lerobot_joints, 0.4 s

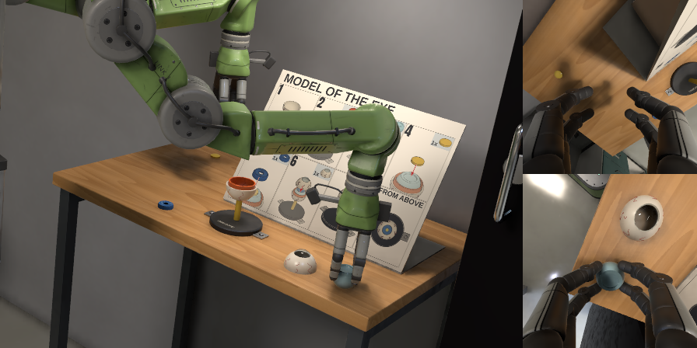R joints 29 -4 35 64 141 117 72, 444 -394 33, 0 0 -100, 76 65 0, 20, tips 19 -17 147, 18 19 147, -18 21 147, -18 -20 146. L joints -12 2 64 34 138 123 -152, 555 94 151, 1 -1 -100, -53 -85 1, 47, tips 19 31 147, 18 -32 147, -18 -32 146, -18 32 147. Torso joints 803. Base. Camera -632 -1250 667, 66 67 -33, 74 -66 14
{"right_j1.pos": 28.5, "right_j2.pos": -4.1, "right_j3.pos": 34.8, "right_j4.pos": 64.2, "right_j5.pos": 141.2, "right_j6.pos": 116.6, "right_j7.pos": 72.3, "right_grip.pos": 16, "right_thumb_x.pos": 18.8, "right_thumb_y.pos": -17.4, "right_thumb_z.pos": 146.9, "right_index_x.pos": 18.4, "right_index_y.pos": 19.1, "right_index_z.pos": 146.7, "right_middle_x.pos": -18.4, "right_middle_y.pos": 21.5, "right_middle_z.pos": 146.9, "right_ring_x.pos": -18.4, "right_ring_y.pos": -20.5, "right_ring_z.pos": 146.5, "left_j1.pos": -11.9, "left_j2.pos": 1.8, "left_j3.pos": 64.4, "left_j4.pos": 33.8, "left_j5.pos": 138.1, "left_j6.pos": 122.9, "left_j7.pos": -152.4, "left_grip.pos": 38, "left_thumb_x.pos": 18.9, "left_thumb_y.pos": 31.4, "left_thumb_z.pos": 146.7, "left_index_x.pos": 18.4, "left_index_y.pos": -32.0, "left_index_z.pos": 146.5, "left_middle_x.pos": -18.4, "left_middle_y.pos": -32.0, "left_middle_z.pos": 146.5, "left_ring_x.pos": -18.4, "left_ring_y.pos": 31.5, "left_ring_z.pos": 146.6, "t1.pos": 803.4, "forward.pos": 0.0, "left.pos": 0.0, "turn_left.pos": 0.0}

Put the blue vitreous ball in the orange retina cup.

{"right_j1.pos": 28.5, "right_j2.pos": -4.1, "right_j3.pos": 34.8, "right_j4.pos": 64.2, "right_j5.pos": 141.1, "right_j6.pos": 116.6, "right_j7.pos": 72.3, "right_grip.pos": 5, "right_thumb_x.pos": 18.5, "right_thumb_y.pos": -13.9, "right_thumb_z.pos": 145.7, "right_index_x.pos": 18.4, "right_index_y.pos": 15.2, "right_index_z.pos": 146.0, "right_middle_x.pos": -18.4, "right_middle_y.pos": 14.5, "right_middle_z.pos": 145.3, "right_ring_x.pos": -18.4, "right_ring_y.pos": -15.0, "right_ring_z.pos": 145.1, "left_j1.pos": -3.5, "left_j2.pos": 12.0, "left_j3.pos": 50.5, "left_j4.pos": 30.5, "left_j5.pos": 144.1, "left_j6.pos": 111.5, "left_j7.pos": -148.0, "left_grip.pos": 38, "left_thumb_x.pos": 18.9, "left_thumb_y.pos": 30.5, "left_thumb_z.pos": 146.7, "left_index_x.pos": 18.4, "left_index_y.pos": -32.4, "left_index_z.pos": 146.5, "left_middle_x.pos": -18.4, "left_middle_y.pos": -32.2, "left_middle_z.pos": 146.5, "left_ring_x.pos": -18.4, "left_ring_y.pos": 31.9, "left_ring_z.pos": 146.6, "t1.pos": 803.4, "forward.pos": 0.1, "left.pos": -0.1, "turn_left.pos": 0.0}
